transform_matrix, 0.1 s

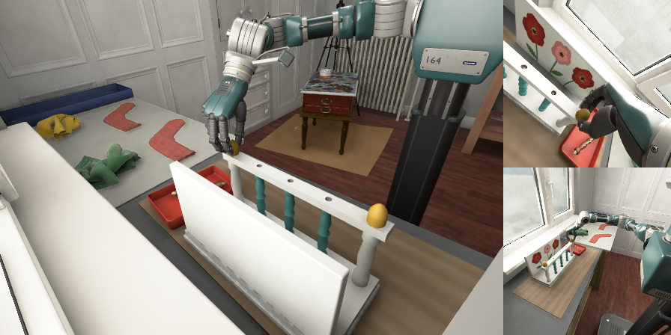R 614 -261 207, -1 0 -100, 99 13 -1, 21, tips 15 27 124, 24 63 126, 6 62 125, -10 40 66, -22 39 59. Base. Camera 952 134 484, -59 -59 -55, -68 73 -5
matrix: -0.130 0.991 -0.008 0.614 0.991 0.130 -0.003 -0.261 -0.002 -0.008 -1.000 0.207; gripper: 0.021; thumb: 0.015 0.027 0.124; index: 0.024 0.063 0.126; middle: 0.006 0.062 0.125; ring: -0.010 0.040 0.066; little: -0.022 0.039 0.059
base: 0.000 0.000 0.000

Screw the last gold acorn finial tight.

matrix: -0.065 0.998 -0.005 0.614 0.998 0.065 -0.002 -0.261 -0.002 -0.005 -1.000 0.207; gripper: 0.005; thumb: 0.017 0.046 0.119; index: 0.022 0.055 0.123; middle: 0.006 0.053 0.121; ring: -0.010 0.040 0.063; little: -0.020 0.039 0.057
